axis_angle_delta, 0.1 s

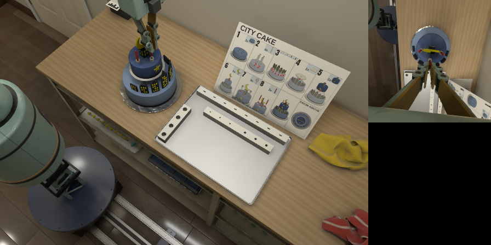R 515 -304 298, 0 -1 -100, 99 -11 0, 7. Base. Camera 18 -824 1044, 37 30 -88, 58 -81 -3

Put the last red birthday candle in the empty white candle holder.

position: -0.1 0.0 -0.2; rotation: 0.98 -0.03 0.17 1.1; gripper: 0.7
base: 0.0 0.0 0.0
